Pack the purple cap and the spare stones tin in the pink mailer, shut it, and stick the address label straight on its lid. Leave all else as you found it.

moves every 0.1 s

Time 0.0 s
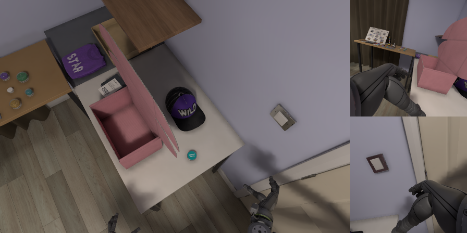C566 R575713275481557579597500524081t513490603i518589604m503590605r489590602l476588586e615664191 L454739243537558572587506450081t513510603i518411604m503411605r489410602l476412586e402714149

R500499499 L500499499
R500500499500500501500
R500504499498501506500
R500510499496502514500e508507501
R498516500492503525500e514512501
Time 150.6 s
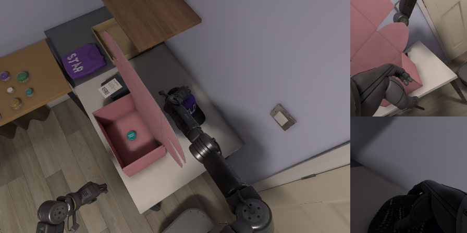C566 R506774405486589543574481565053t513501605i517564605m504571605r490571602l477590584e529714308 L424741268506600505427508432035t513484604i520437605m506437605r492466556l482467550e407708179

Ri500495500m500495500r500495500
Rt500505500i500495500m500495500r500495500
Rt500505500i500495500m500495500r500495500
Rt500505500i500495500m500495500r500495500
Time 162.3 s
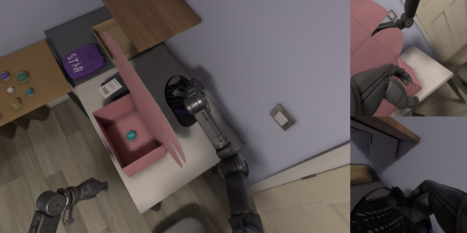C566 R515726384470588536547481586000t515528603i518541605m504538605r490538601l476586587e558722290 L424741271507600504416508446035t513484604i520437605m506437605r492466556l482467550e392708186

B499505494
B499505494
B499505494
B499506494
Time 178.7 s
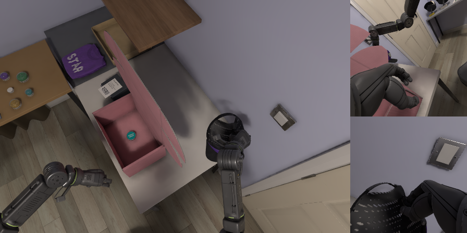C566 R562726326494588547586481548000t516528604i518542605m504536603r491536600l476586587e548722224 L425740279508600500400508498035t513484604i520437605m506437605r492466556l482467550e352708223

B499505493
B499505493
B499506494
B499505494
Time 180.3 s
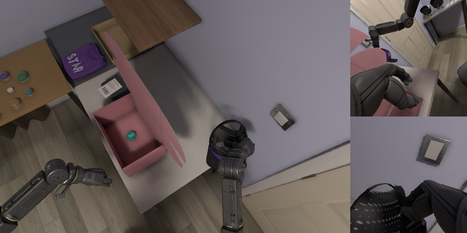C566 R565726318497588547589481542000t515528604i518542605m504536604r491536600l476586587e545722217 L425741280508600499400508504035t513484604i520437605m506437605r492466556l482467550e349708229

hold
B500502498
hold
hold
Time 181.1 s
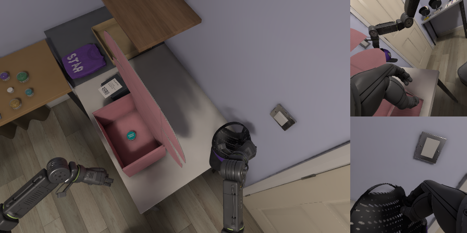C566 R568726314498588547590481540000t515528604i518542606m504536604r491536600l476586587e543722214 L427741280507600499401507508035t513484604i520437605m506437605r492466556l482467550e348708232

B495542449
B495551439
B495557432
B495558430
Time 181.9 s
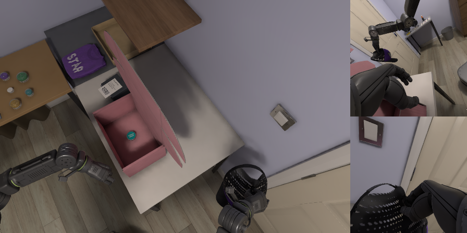C566 R572725267515588545598481506000t515529604i518542606m504537604r490536600l476586587e517722181 L428741284507600497409508542035t513484604i520437605m506437605r492466556l482467550e340708265

B498516480
B499506493
B500502499
B500505498
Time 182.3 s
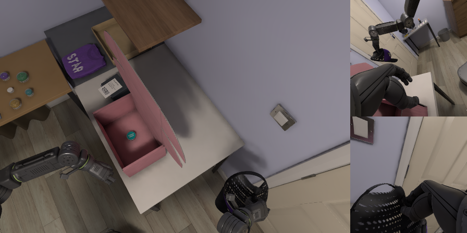C566 R573726262516588544598481502000t515529603i518542606m504537604r490536600l476586587e513722178 L429741284507600496411507545035t513484604i520437605m506437605r492466556l482467550e339708269

B500508496
B500509495
B500507496
B500504498
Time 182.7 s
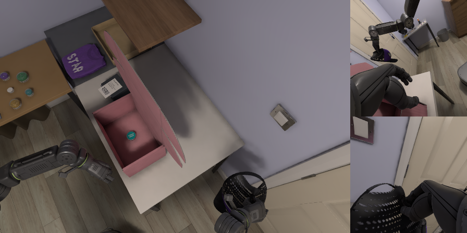C566 R571725262517588544598481501000t515529603i518542606m504537604r490536600l476586587e510722178 L427741286507600496412508546035t513484604i520437605m506437605r492466556l482467550e338708271

R501500498500500500500
hold
B500501500
B500501499
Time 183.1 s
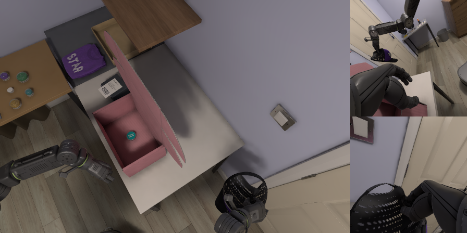C566 R571726261517588544598481501000t514529604i518542606m504537604r490536600l476586587e510722178 L428741286506600496412507546035t513484604i520437605m506437605r492466556l482467550e337708272

B500502499
hold
B500502499
B500503498
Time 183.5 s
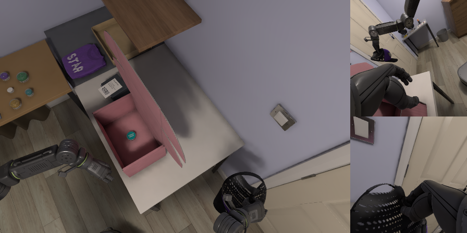C566 R570726261517588544598481501000t514529603i518542606m504537604r490536600l476586587e509722178 L427741286507600496412508546035t513484604i520437605m506437605r492466556l482467550e337708272

B500503498
B500503498
B500503498
B500504498
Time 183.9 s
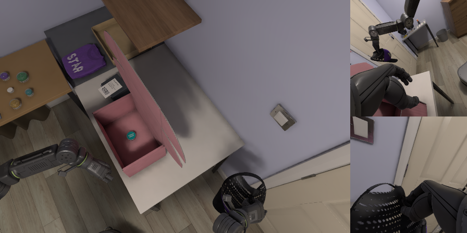C566 R570726261517588544598481500000t514529603i518542606m504537604r490536600l476586587e508722178 L427741286507600496412508547035t513484604i520437605m506437605r492466556l482467550e337708273

B500504498
B500505498
R499499499 B500505498
B500505498
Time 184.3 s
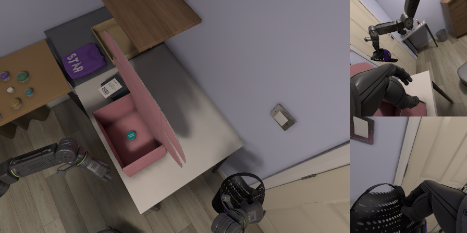C566 R569726261517588543598481500000t514529603i518542606m504537604r490536600l476586587e507722179 L426741287507600496412508547035t513484604i520437605m506437605r492466556l482467550e336708275

B500505497
B500505497
B500505497
B500505497
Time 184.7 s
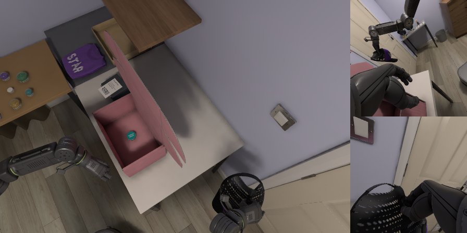C566 R568726260518588543598481499000t514529603i518542606m504537604r490536600l476586587e505722179 L425741288507600496413508548035t513484604i520437605m506437605r492466556l482467550e335708276

B500505497
B500505497
B500506497
B500506497
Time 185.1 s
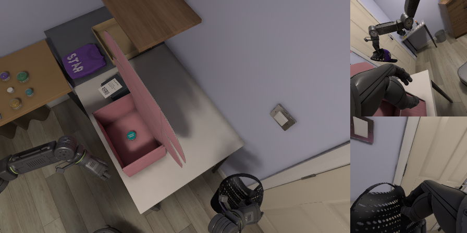C566 R567726260518588543598481498000t514529603i518542606m504537604r490536600l476586587e503722179 L424741289506600496413508549035t513484604i520437605m506437605r492466556l482467550e334708278

B500506497
B501505497
B501505497
B500505497
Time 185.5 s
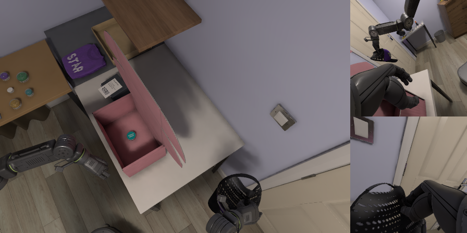C566 R565726260519588543598481497000t514529603i518543606m504537604r490536600l476586587e501722179 L423741290507600496414508550035t513484604i520437605m506437605r492466556l482467550e333708280

B500506497
B500506498
B500505498
B500504497
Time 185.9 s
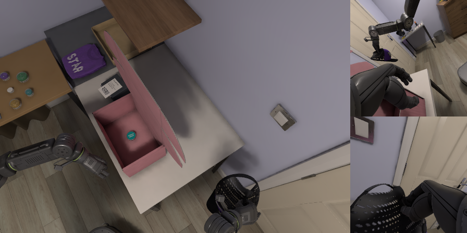C566 R564726260519588543598481496000t515529603i518543606m504537604r490536600l476586587e499722179 L422741291506600496414508550035t513484604i520437605m506437605r492466556l482467550e332708281

B500504497
B500505498
B500505498
B500504498
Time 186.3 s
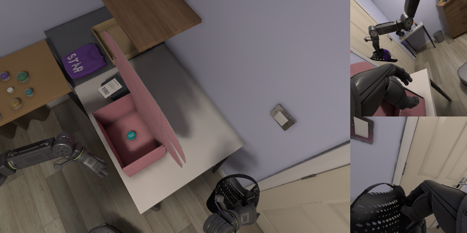C566 R563726259519588543598481496000t515530603i519543606m504537604r490536600l476586587e498722180 L422741291506600496414508551035t513484604i520437605m506437605r492466556l482467550e331708283

B500503498
B500503498
B500503498
B500503499
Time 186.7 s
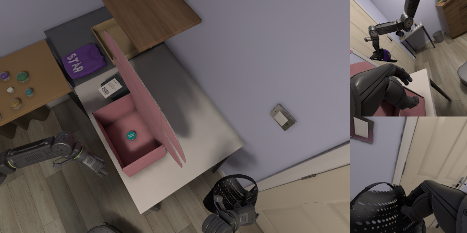C566 R563726259520588543598481495000t515530603i518543606m504537605r490536601l476586587e497722180 L421741292506600496415508551035t513484604i520437605m506437605r492466556l482467550e330708284

B500502499
B500502499
hold
B500501499
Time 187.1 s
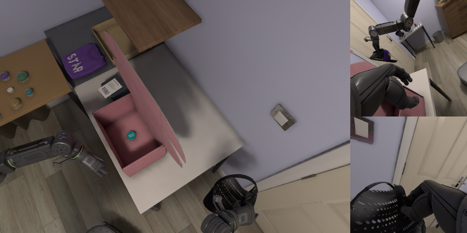C566 R562726259520588543598481495000t515530603i518543606m504538605r490536601l476586587e496722180 L421741292506600496415508552035t513484604i520437605m506437605r492466556l482467550e330708284

hold
hold
B500501500
B500503499
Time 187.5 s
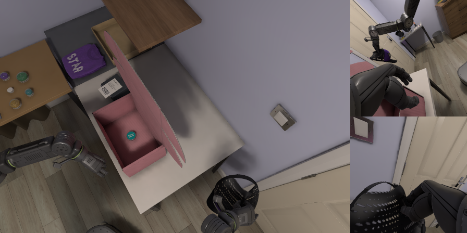C566 R562726259520588543598481495000t515529603i518543606m504537605r490536601l476586587e496722180 L421741292506600496415508552035t513484604i520437605m506437605r492466556l482467550e330708284

B500506497
B500508496
B500508495
B500507496
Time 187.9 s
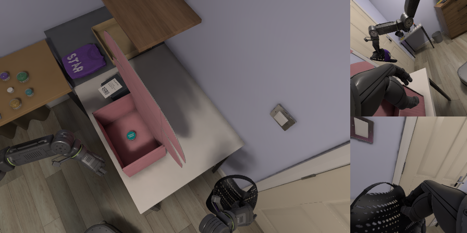C566 R560726258520588542598481494000t515529603i518543606m504537604r490536601l476586587e493722180 L420741294506600496415508553035t513484604i520437605m506437605r492466556l482467550e329708286

B500506497
hold
hold
hold
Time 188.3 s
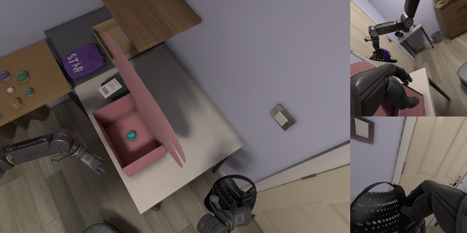C566 R559726258521588542598481493000t515529603i518543606m504537604r490536601l476586587e492722180 L419741294506600496416508553035t513484604i520437605m506437605r492466556l482467550e328708288

B500501500
B500501499
B500502499
B500502499
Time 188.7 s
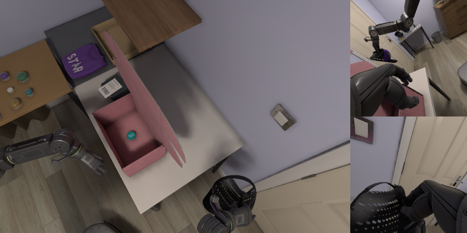C566 R559726258520588542598481493000t515529603i518543606m504537604r490536601l476586587e492722180 L419741294506600496416508553035t513484604i520437605m506437605r492466556l482467550e328708288

B500503499
B500503498
B500503498
B500503498
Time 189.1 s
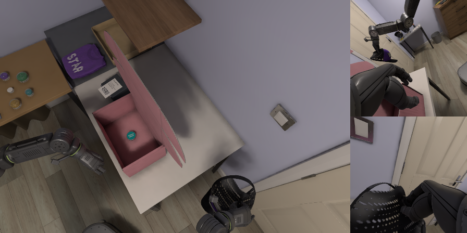C566 R559726258521588542598481492000t515529603i518543606m504537604r490536601l476586587e491722180 L418741295506600496416508554035t513484604i520437605m506437605r492466556l482467550e327708289

B500503498
B500504498
B500504498
B500505498
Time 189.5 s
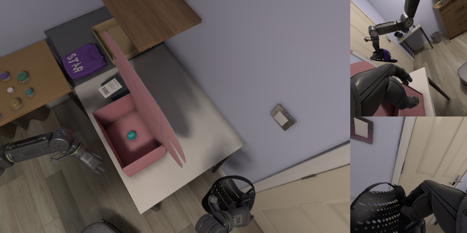C566 R558726258521588542598481492000t515529603i518543606m504537604r490536601l476586587e490722181 L418741295506600496416508554035t513484604i520437605m506437605r492466556l482467550e327708290

B501505498
B501505497
B500505497
B500505497
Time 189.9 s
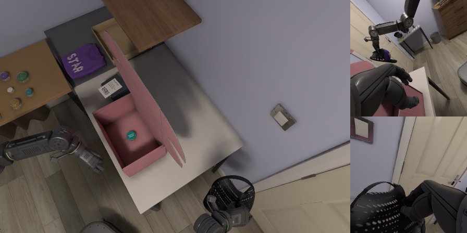C566 R557726258521588542598481491000t515529603i518543606m504537604r490536601l476586587e488722181 L417741297506600496417508555035t513484604i520437605m506437605r492466556l482467550e326708292

B500505497
B500505497
B500505497
B500506497
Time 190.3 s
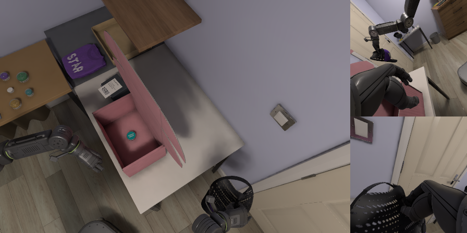C566 R556726257522588542598481490000t515529603i518543606m504537604r490536601l476586587e486722181 L416741297506600496417508555035t513484604i520437605m506437605r492466556l482467550e325708293

B500506497
B500506497
B500505497
B500505497
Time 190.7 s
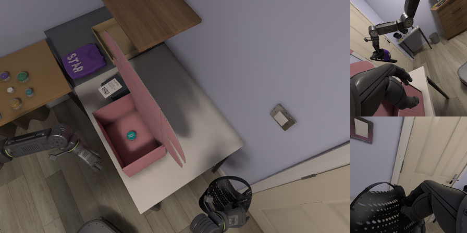C566 R555726257522588541598481489000t515529603i518543606m504537604r490536601l476586587e484722182 L415741298506600496418508556035t513484604i520437605m506437605r492466556l482467550e324708295

B500505497
B500506497
B500506498
B500505498
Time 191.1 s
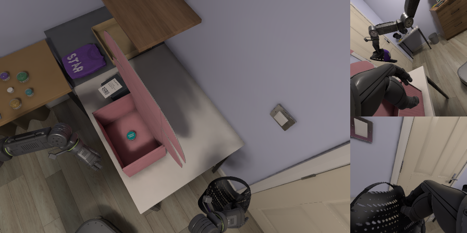C566 R554726257522588541597481489000t515529603i518543606m504537604r490536601l476586587e482722182 L415741299506600496418508557035t513484604i520437605m506437605r492466556l482467550e323708297

B500504497
B500505497
B500505498
B500504498
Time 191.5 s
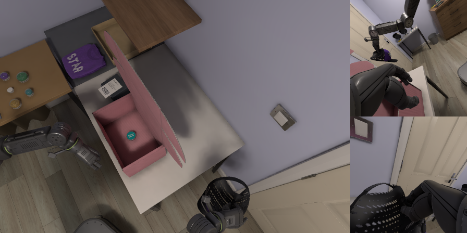C566 R552726257523588541597481488000t515530603i518543606m504537604r490536601l476586587e481722183 L414741300506600495419507558035t513484604i520437605m506437605r492466556l482467550e322708298

B500504498
B500504498
B500503498
B500503498
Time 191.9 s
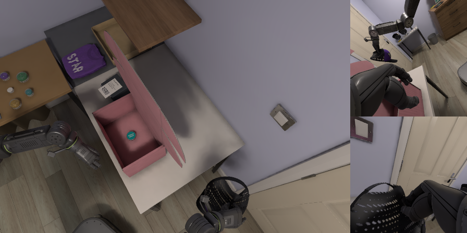C566 R551726257523588541597481487000t515530603i518543606m504537604r490536600l476586587e480722183 L413741301506600495419508558035t513484604i520437605m506437605r492466556l482467550e322708300

B500503498
B500503499
B500502499
hold
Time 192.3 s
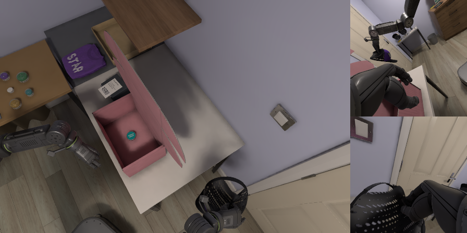C566 R551726257523588541597481487000t515530603i519543606m504537604r490536600l476586587e479722183 L413741301506600495419508558035t513484604i520437605m506437605r492466556l482467550e322708300

B500501499
hold
B500501499
hold
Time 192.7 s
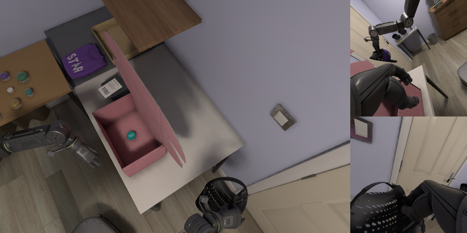C566 R551726256523588541597481487000t515530603i519543606m504537604r490536600l476586587e478722183 L413741301506600495419508559035t513484604i520437605m506437605r492466556l482467550e322708301

B500502499
B500504498
B500507497
B501508496
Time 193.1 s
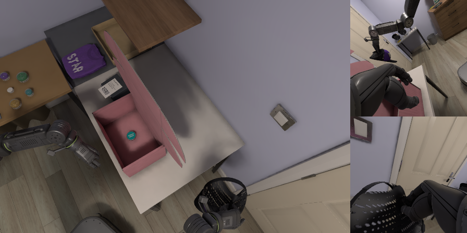C566 R550726256523588541597481486000t515530603i519544606m504537604r490536600l476586587e477722183 L412741302506600495420507559035t513484604i520437605m506437605r492466556l482467550e321708302

B501508496
B500507496
B500505498
hold
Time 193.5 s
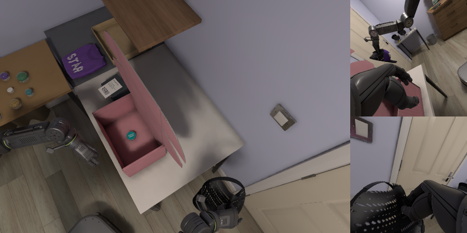C566 R548726256524588540597481485000t515530603i519544606m504537604r490536600l476586587e475722184 L411741304506600495420508560035t513484604i520437605m506437605r492466556l482467550e320708304

hold
B500500499
hold
B500501499
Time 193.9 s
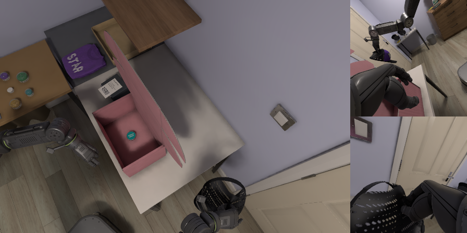C566 R549726256524588540597481485000t515530603i519544606m504537604r490536600l476586587e475722184 L411741303506600495420508560035t513484604i520437605m506437605r492466556l482467550e320708305

B500502499
hold
B500503499
B500503499
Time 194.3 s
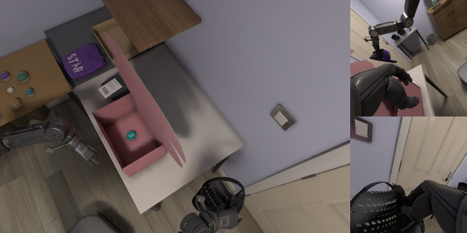C566 R548726256524588540597481485000t515530603i519544606m504537604r490536600l476586587e474722184 L411741304506600495420508560035t513484604i520437605m506437605r492466556l482467550e320708305

B500504498
B500503498
B500504498
B500504498
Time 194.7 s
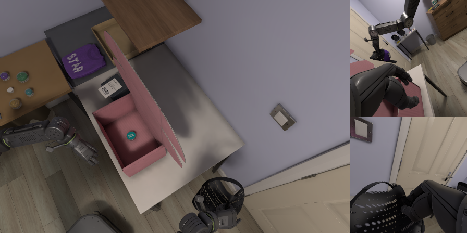C566 R547726256524588540597481484000t515530603i519544606m504537604r490536600l476586587e473722185 L410741304506600495421508561035t513484604i520437605m506437605r492466556l482467550e319708306

B500504497
B500504497
B500505498
B500505498
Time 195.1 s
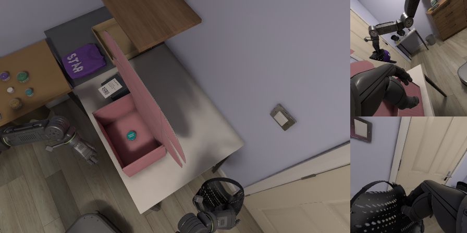C566 R546726256524588540597481483000t515531603i519544606m504537604r490536600l476586587e471722185 L410741305506600495421508561035t513484604i520437605m506437605r492466556l482467550e319708308

B500505497
B500505497
B500506497
B500506497
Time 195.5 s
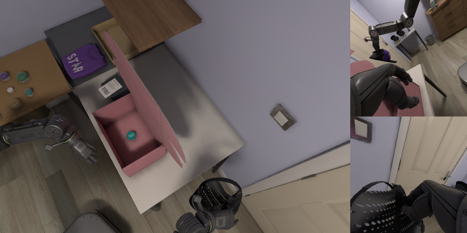C566 R545726256525588540597481483000t515531603i519544606m504537604r490536600l476586587e470722185 L409741306506600495422508562035t513484604i520437605m506437605r492466556l482467550e318708309

B500506497
B500505497
B500505497
B500505497
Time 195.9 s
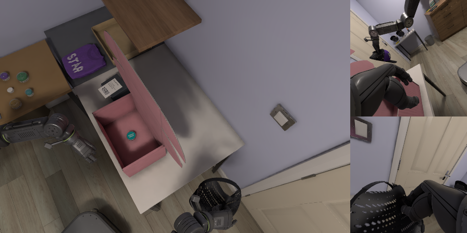C566 R544726255525588539596481482000t515531603i519544606m504537604r490536600l476586587e468722186 L408741307506600495422508563035t513484604i520437605m506437605r492466556l482467550e317708311

B500506497
B500506497
B500506497
B500505497
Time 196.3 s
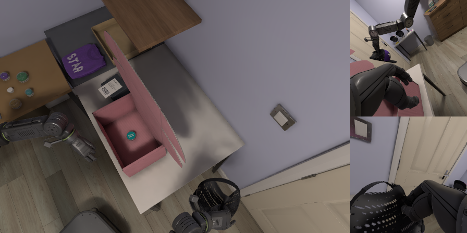C566 R542726255526588539596481481000t515531603i519544606m504537604r490536600l476586587e466722186 L407741308506600495423508563035t513484604i520437605m506437605r492466556l482467550e316708313

B500505497
B500505498
B500505498
B500504498
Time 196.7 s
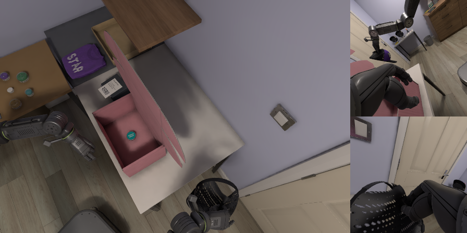C566 R541726255526588539596481480000t515531603i519544606m504537604r490536600l476586587e464722187 L407741309506600495423508564035t513484604i520437605m506437605r492466556l482467550e315708315

B500504497
B500504497
B500504498
B500504498
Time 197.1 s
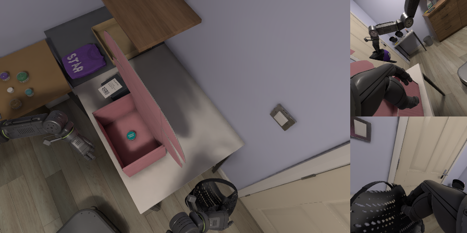C566 R540726255526588539596481479000t515531603i519544606m504537604r490536600l476586587e463722187 L406741310506600495424508564035t513484604i520437605m506437605r492466556l482467550e315708316

B500503498
B500503498
B500503499
hold
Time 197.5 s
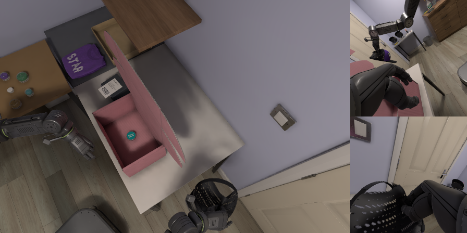C566 R540726255526588539596481479000t515531603i519544606m504537604r490536600l476586587e462722187 L406741311506600495424508565035t513484604i520437605m506437605r492466556l482467550e315708317

B500502499
hold
B500501499
B500501500
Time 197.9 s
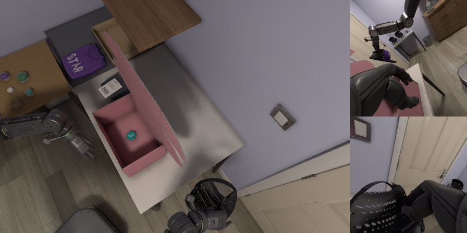C566 R539726255526588539596481479000t515531603i519544606m504537604r490536600l476586587e461722188 L405741311506600495424508565035t513484604i520437605m506437605r492466556l482467550e315708318

hold
hold
B500502498
B501505497
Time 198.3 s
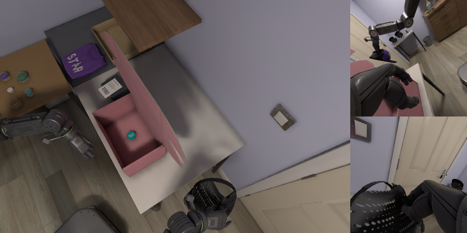C566 R539726255526588539596481479000t515531603i519544606m504537604r490536600l476586587e461722188 L405741311506600495424508565035t513484604i520437605m506437605r492466556l482467550e314708318

B501508496
B500509496
B500508495
B500507496
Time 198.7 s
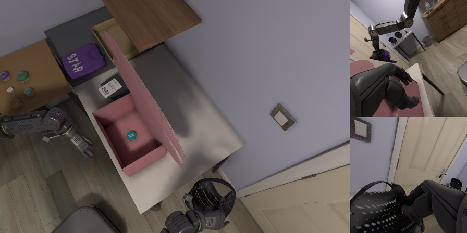C566 R537726255527588538595481477000t515532602i519544606m504537605r490536600l476586587e458722189 L404741313506600495425508566035t513484604i520437605m506437605r492466556l482467550e313708321

hold
hold
hold
B500501499
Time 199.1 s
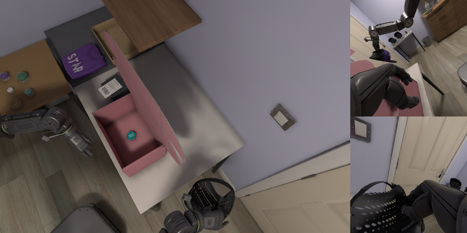C566 R537726255527588538595481477000t515532602i519544606m504538605r490536600l476586587e458722189 L404741313506600495426508566035t513484604i520437605m506437605r492466556l482467550e313708322

hold
B500502499
hold
B500502499
